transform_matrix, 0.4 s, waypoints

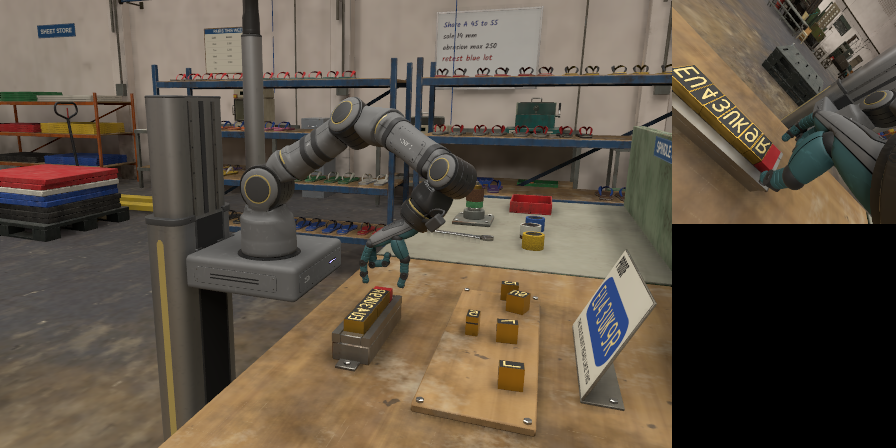R 406 -221 79, -1 -1 -100, -100 -1 1, 33, tips 13 8 104, 12 72 105, 6 36 57. Base. Camera 650 -1090 385, -35 91 -22, 93 36 0
matrix: 0.012 -1.000 -0.009 0.406 -1.000 -0.012 -0.009 -0.221 0.009 0.009 -1.000 0.079; gripper: 0.033; thumb: 0.013 0.008 0.104; index: 0.012 0.072 0.105; middle: 0.006 0.036 0.057
base: 0.000 0.000 0.000

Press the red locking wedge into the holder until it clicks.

matrix: 0.011 -1.000 -0.011 0.406 -1.000 -0.011 -0.009 -0.279 0.009 0.011 -1.000 0.136; gripper: 0.040; thumb: 0.012 0.003 0.104; index: 0.012 0.076 0.105; middle: 0.005 0.036 0.062
